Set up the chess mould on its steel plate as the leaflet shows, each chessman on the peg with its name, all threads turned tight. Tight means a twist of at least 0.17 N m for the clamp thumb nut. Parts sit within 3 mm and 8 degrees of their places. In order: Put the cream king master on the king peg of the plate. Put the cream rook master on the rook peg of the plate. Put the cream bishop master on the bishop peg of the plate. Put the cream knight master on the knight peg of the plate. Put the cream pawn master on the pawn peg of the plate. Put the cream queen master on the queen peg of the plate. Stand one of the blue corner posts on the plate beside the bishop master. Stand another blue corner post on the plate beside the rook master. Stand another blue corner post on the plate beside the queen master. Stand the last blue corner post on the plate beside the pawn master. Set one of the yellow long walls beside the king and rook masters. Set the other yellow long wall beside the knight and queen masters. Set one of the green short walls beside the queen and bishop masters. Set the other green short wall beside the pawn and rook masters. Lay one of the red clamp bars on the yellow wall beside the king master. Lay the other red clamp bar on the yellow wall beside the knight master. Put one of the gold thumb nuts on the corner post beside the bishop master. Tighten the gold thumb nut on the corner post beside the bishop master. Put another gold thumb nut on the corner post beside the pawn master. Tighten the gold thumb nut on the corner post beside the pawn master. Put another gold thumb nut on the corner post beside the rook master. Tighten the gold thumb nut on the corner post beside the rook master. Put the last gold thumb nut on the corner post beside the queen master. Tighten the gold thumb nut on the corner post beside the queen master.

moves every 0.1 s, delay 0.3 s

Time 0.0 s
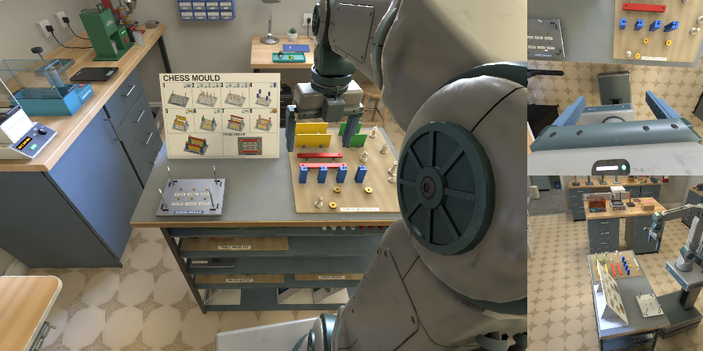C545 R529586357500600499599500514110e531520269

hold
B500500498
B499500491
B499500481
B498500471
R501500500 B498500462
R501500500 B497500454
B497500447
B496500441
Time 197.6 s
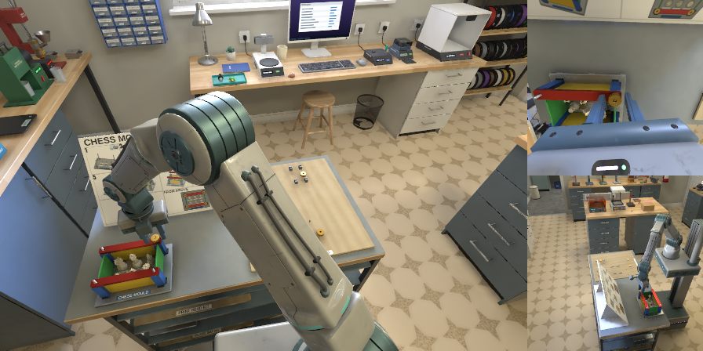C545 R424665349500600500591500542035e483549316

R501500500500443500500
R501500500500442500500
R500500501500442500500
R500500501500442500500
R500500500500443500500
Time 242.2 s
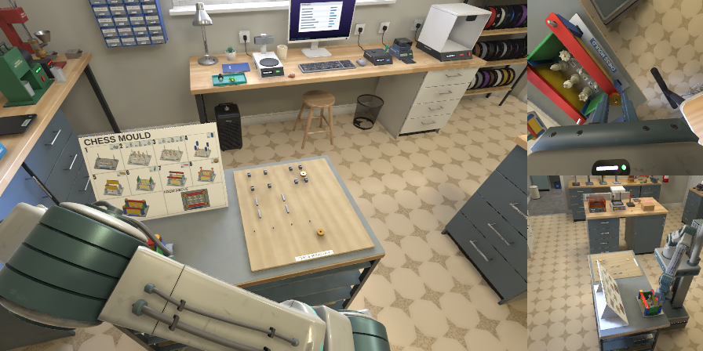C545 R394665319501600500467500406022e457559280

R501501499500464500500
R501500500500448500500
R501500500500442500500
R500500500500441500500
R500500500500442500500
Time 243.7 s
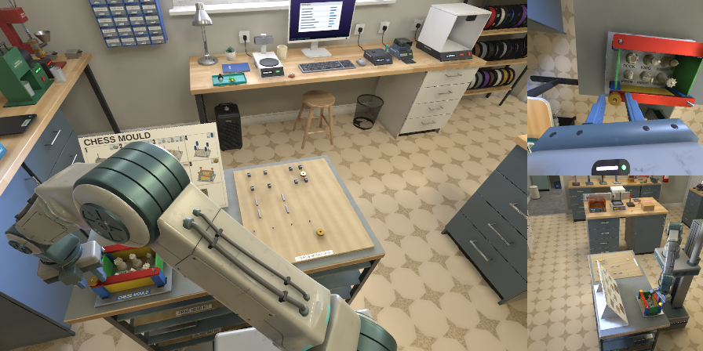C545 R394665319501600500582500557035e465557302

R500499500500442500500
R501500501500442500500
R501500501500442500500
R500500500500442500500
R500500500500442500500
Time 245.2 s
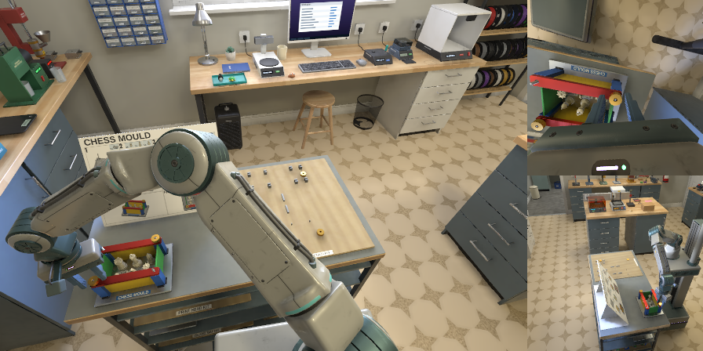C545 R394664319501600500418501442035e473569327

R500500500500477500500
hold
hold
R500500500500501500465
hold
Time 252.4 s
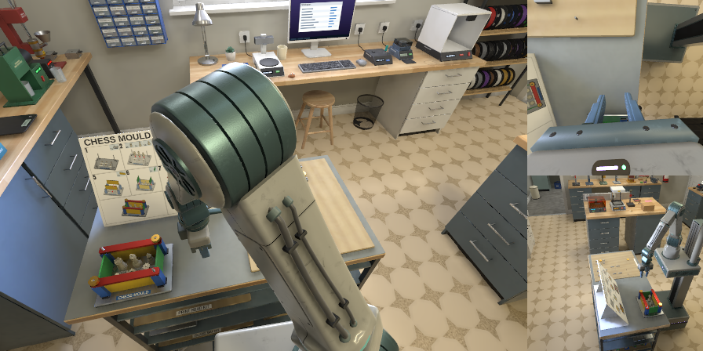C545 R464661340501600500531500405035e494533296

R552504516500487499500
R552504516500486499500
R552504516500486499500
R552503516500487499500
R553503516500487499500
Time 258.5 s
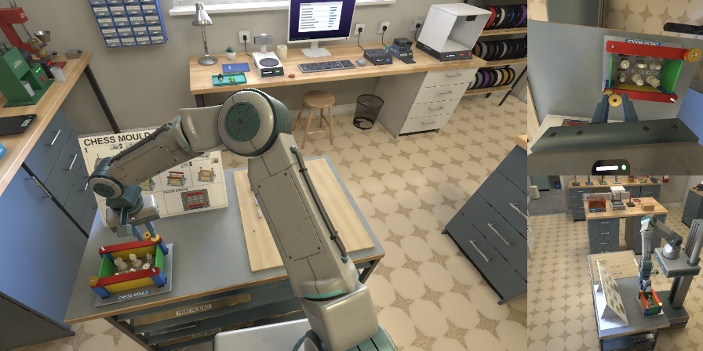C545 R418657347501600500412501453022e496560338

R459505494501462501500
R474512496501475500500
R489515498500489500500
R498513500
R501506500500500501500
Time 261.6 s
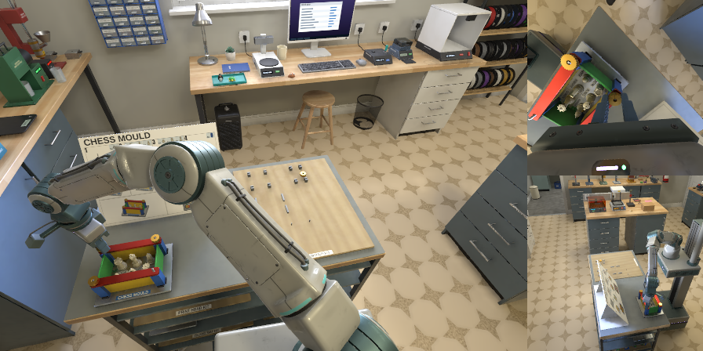C545 R389665342500600500427500569022e469574326

R499502501500560501500
R499502501500560500500
R498502501500560500500
R498502501500560501500
R499502502500560501500
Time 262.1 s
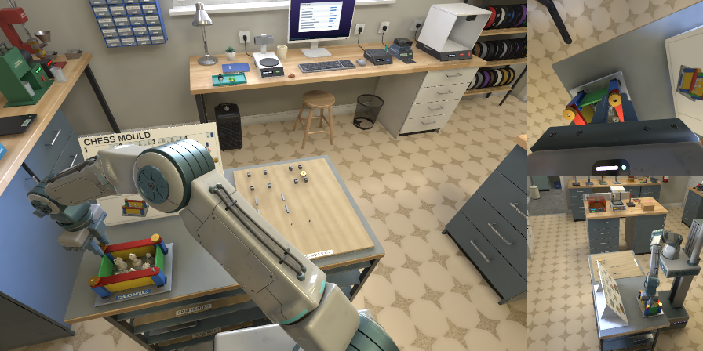C545 R389665342500600500517500599022e466571321

R499502502500560501500
R499502502500560500500
R499502502500560500500
R499502502501560501500
R500502502501560500500
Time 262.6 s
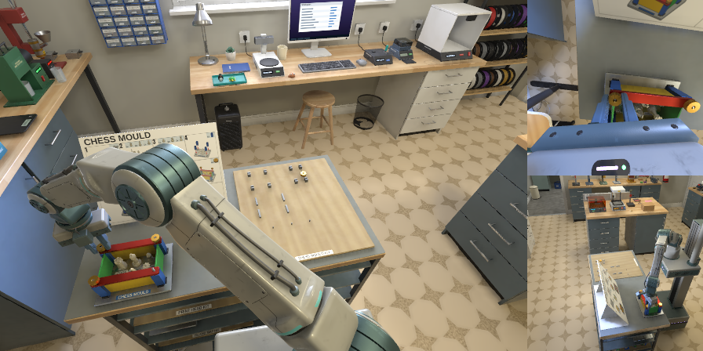C545 R389665342500600500596500530022e463568314

R500502502500560500500
R500502502500560501500e494500489
R500502502500560500500
R501502502500560500500
R501502502500560500500
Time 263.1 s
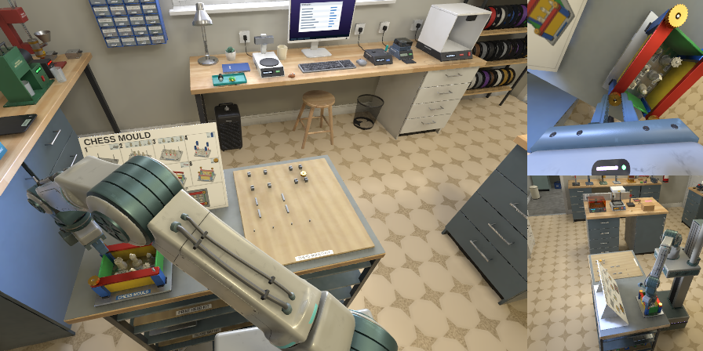C545 R388665342500600500561499421022e458568305

R501502501500556500500
R501501501500536500500
R501501501500514500500
hold
hold
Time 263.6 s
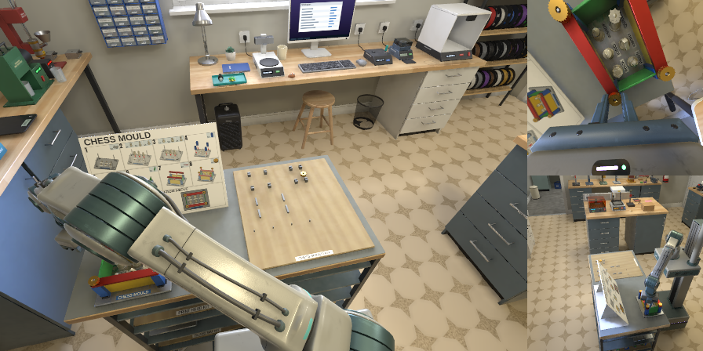C545 R388665342500600500470500405022e455569299

R501501501500500500513
hold
hold
hold
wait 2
R500500500500496500500
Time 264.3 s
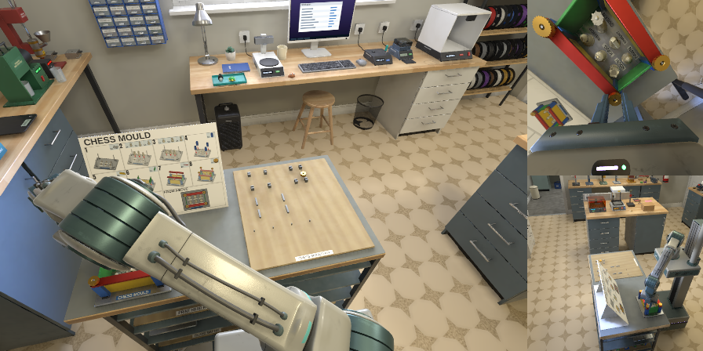C545 R389665342500600500459500409035e455569298

R500500500501476500500
R500500500501454500500
R500499500500443500500
R500500500500442499500
R500500500500442499500
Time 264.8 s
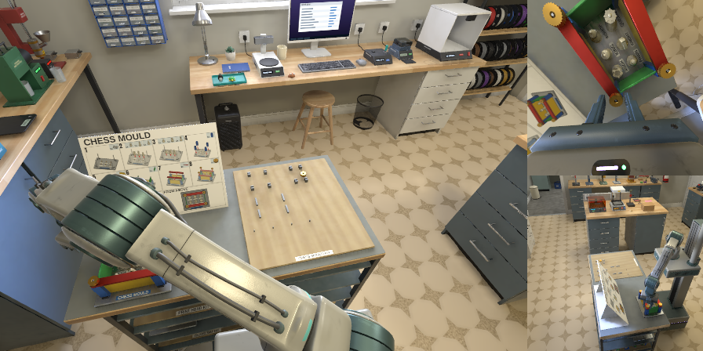C545 R389666342500600500482500402035e455569299

R500500499500441500500
R501500500500441500500
R501500500500441500500
R500500500500442500500
R500500500500442499500
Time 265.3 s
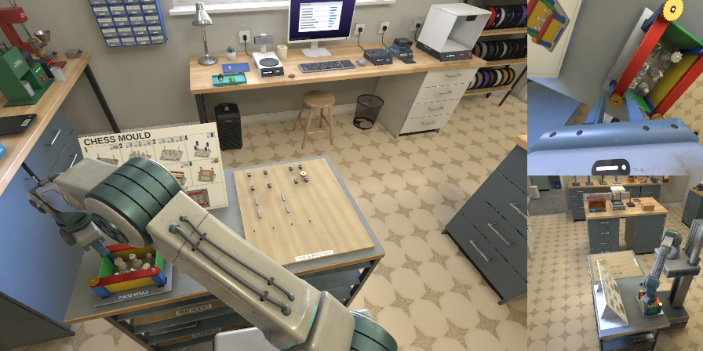C545 R389666342500600500579500438035e459568306

R501500500500441499500
R501500500500441500500
R501500500500442500500
R500499500500442500500
R500500500500441500500
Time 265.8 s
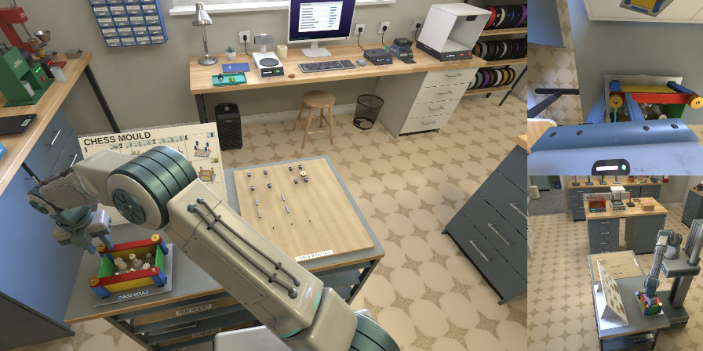C545 R389665342500600500591500541035e462569313

R501500501500441500500
R501499501500442499500
R500499500501442500500
R500500500501441500500
R500500500500441500500
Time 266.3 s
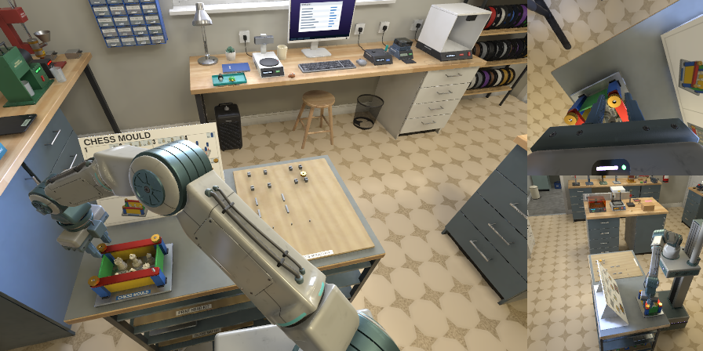C545 R389665342500600500495500600035e467571322

R500500500500442499500
R500500500500441499500
R500500500500441500500
R500500500500442500500e506510513
R500500500500442500500
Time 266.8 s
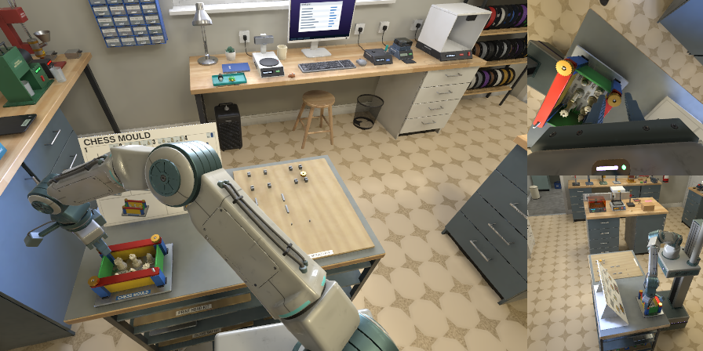C545 R389665342501600500414500551035e469574326

R500500500500441500500
R500500499500441500500
R500500499500441500500
R500500500500441500500
R500500500500446500500
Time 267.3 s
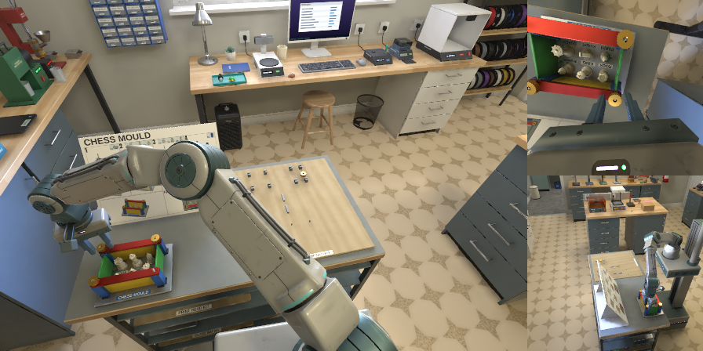C545 R388665342500600500415500447035e471579332

R500500500500466500500
R500500500500487500500
hold
hold
R500500500500501500465
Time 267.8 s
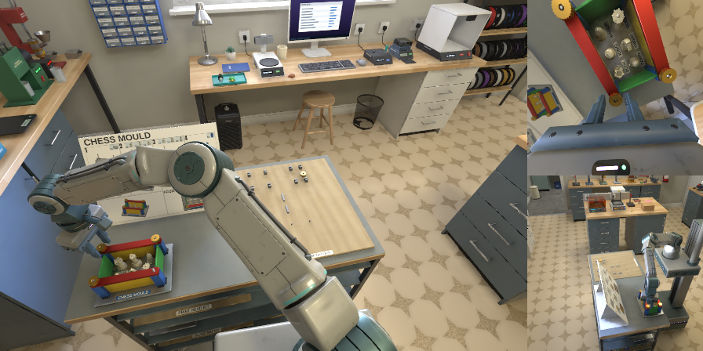C545 R388665342500600500485500401035e473583336

hold
R500500501500500500500
hold
R500500501500504500500
R500499501500524500500e500498499
R500498501500546500500
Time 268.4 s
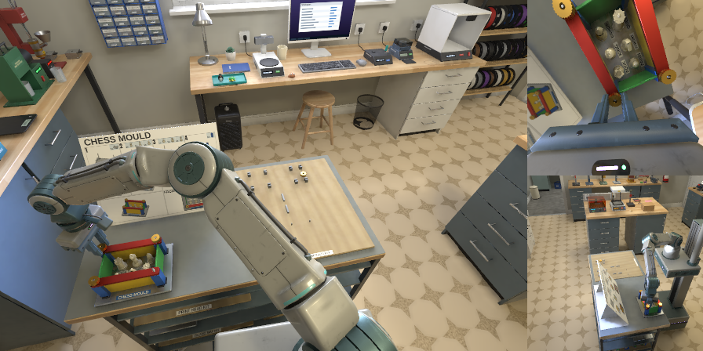C545 R388665342500600500484500401022e473583336

R500498501500557500500
R500498500500559500500
R501498500501559500500
R501498500501559500500
R501498500500559500500e497492492
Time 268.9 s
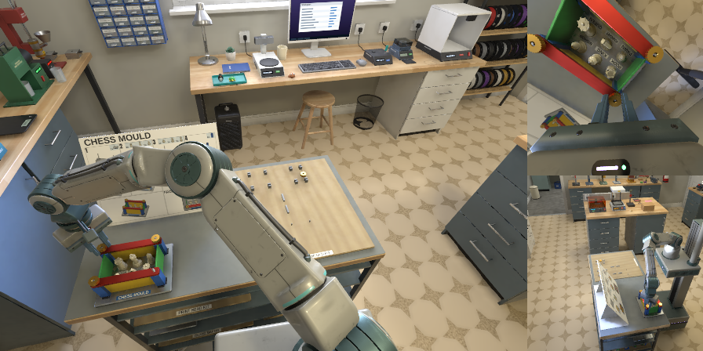C545 R388665342501600500434500425022e472581334

R500498500500559500500
R500498501500559500500
R500498501500558500500
R500498501501558500500
R500498501501559500500
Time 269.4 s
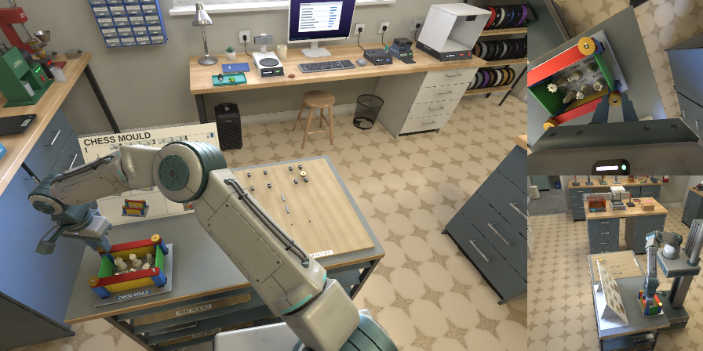C545 R389665342501600500403501524022e470576329

R499498501500559501500
R499498501500559501500
R499498501501559501500
R499498501501559500500
R499498501500559500500e495496489
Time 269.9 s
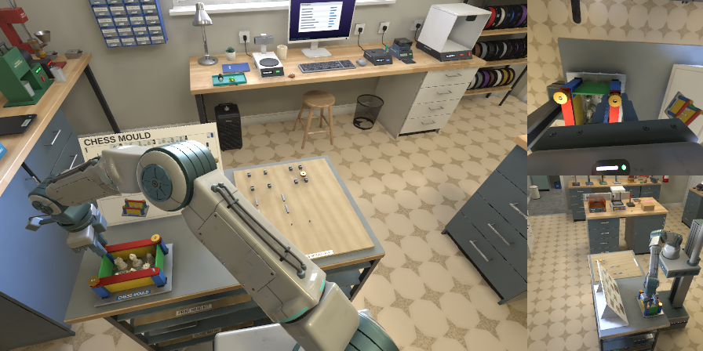C545 R389665342501600500477501597022e467572323

R499499501500559501500
R499499501501559501500
R499499502501559501500
R499499502500558501500
R499499502500558500500
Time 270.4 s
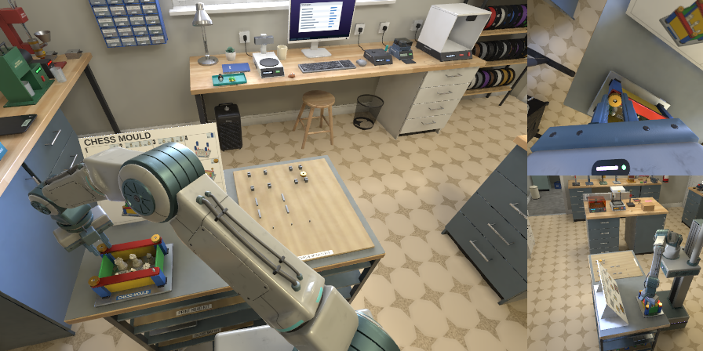C545 R389666342500600500582500557022e463569314

R500498502500559500500
R500498502501559501500
R500498502501559500500
R500498502500559500500
R500498502500559501500
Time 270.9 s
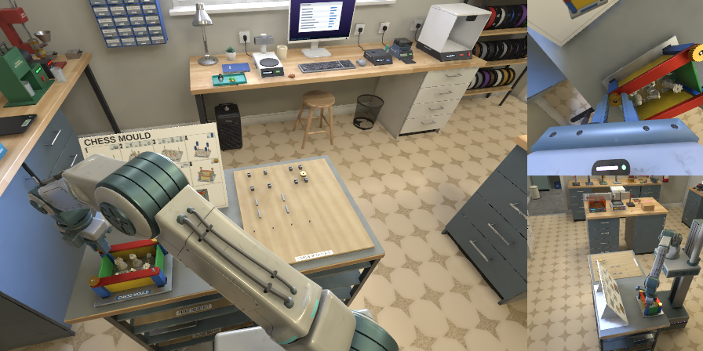C545 R389666342501600499593499463022e460568308

R500498502501559500500
R500498501501559500500
R500498501500554500500
R500498501500534500500
R500498501501513500500
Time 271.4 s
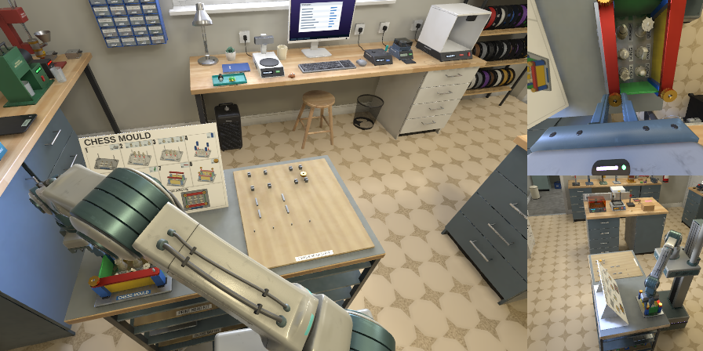C545 R389666342501600500499500400022e455569299

hold
hold
R500498501501499500513
hold
R501498500500499500500
